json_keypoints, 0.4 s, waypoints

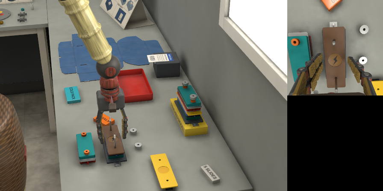R 511 27 62, 1 0 -100, 100 0 1, 68. Base. Camera 361 -1373 1059, 16 84 -51, 98 -19 -1
{"arm": {"points": [509.9, 27.0, 181.9, 466.7, 27.1, 61.6, 554.8, 27.3, 62.2]}, "base": [0.0, 0.0, 0.000]}

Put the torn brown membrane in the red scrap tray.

{"arm": {"points": [509.7, 27.0, 180.6, 475.1, 26.9, 60.2, 546.3, 27.8, 60.9]}, "base": [0.4, -0.3, 0.000]}
